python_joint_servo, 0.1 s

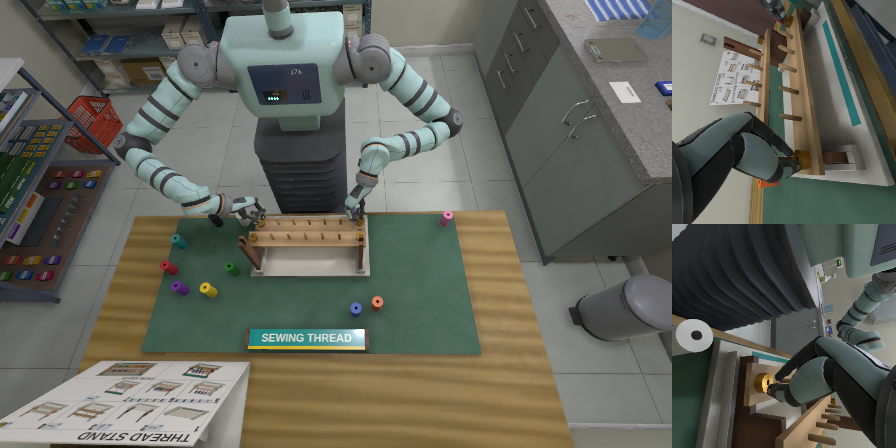R joints 45 56 -51 110 126 -75 -75, 373 -108 106, 26 33 -91, -71 70 5, 2, tips 13 29 104, 13 50 105, 6 37 62. L joints 13 56 -31 139 50 -79 25, 373 200 103, 35 22 -91, -61 79 -4, 1, tips 13 -29 104, 13 -50 105, 6 -36 62. Torso joints 329. Base. Camera 830 178 913, -48 -5 -88, -1 100 -5
right.servo_j([0.780, 0.970, -0.895, 1.916, 2.204, -1.308, -1.312])
right.gripper.move(0.002)
right.move_thumb(0.013, 0.029, 0.104)
right.move_index(0.013, 0.050, 0.105)
right.move_middle(0.006, 0.037, 0.062)
left.servo_j([0.231, 0.977, -0.536, 2.420, 0.870, -1.372, 0.440])
left.gripper.move(0.001)
left.move_thumb(0.013, -0.029, 0.104)
left.move_index(0.013, -0.050, 0.105)
left.move_middle(0.006, -0.036, 0.062)
torso.move(0.329)
base.move(0.000, 0.000, 0.000)

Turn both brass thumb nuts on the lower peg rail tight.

right.servo_j([0.889, 0.891, -0.957, 1.752, 2.444, -1.606, -1.511])
right.move_index(0.013, 0.049, 0.105)
left.servo_j([0.236, 0.695, -0.567, 2.432, 0.714, -1.917, 0.905])
left.move_index(0.013, -0.049, 0.105)
left.move_middle(0.006, -0.037, 0.062)
